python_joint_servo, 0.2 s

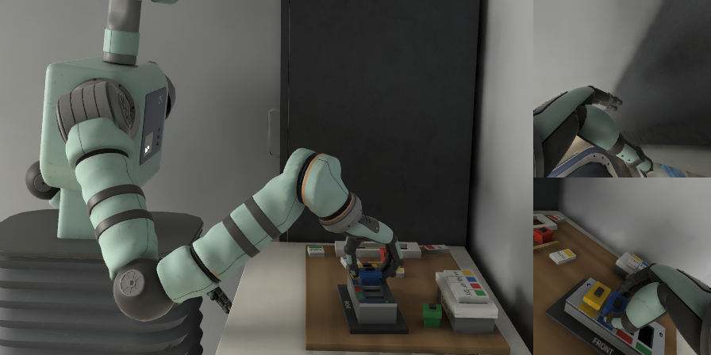R joints 24 35 11 110 85 -107 49, 502 -301 928, -1 32 -95, 99 11 2, 28, tips 14 18 104, 17 58 105, 4 59 105. L joints -50 -4 -7 118 23 -26 84, 199 216 673, 63 -58 -51, -28 -79 54, 81, tips 13 10 103, 18 -89 104, 3 -89 105. Torso joints 238. Base. Camera 417 -1433 1301, -7 98 -20, 100 7 0
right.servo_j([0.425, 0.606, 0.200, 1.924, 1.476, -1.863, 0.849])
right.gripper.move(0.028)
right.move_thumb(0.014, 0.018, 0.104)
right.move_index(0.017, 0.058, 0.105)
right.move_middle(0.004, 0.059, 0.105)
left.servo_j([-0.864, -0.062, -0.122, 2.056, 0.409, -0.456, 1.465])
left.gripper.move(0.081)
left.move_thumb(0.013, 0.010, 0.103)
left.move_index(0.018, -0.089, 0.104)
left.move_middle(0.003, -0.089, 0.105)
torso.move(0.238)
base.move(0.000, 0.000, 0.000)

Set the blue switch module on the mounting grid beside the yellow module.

right.servo_j([0.416, 0.597, 0.199, 1.918, 1.463, -1.851, 0.831])
right.gripper.move(0.014)
right.move_thumb(0.015, 0.042, 0.097)
right.move_index(0.018, 0.043, 0.101)
right.move_middle(0.004, 0.051, 0.102)
left.servo_j([-0.864, -0.063, -0.122, 2.058, 0.408, -0.457, 1.465])
